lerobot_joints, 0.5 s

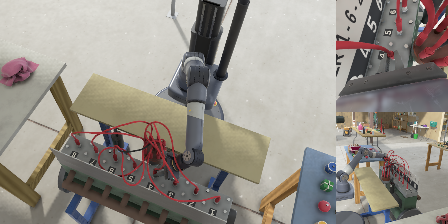R joints -18 53 51 -43 74 95, 686 53 94, 29 -60 -75, -90 -43 -1, 16. Torso joints 376. Base. Camera 1100 217 1419, -47 -15 -87, -37 93 4
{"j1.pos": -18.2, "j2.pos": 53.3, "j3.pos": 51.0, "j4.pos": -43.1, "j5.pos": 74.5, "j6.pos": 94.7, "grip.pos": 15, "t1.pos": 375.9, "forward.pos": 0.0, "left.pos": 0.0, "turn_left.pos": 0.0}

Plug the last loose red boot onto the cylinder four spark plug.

{"j1.pos": -18.0, "j2.pos": 54.2, "j3.pos": 51.4, "j4.pos": -42.7, "j5.pos": 73.7, "j6.pos": 94.9, "grip.pos": 0, "t1.pos": 374.4, "forward.pos": -0.1, "left.pos": 0.1, "turn_left.pos": 0.0}
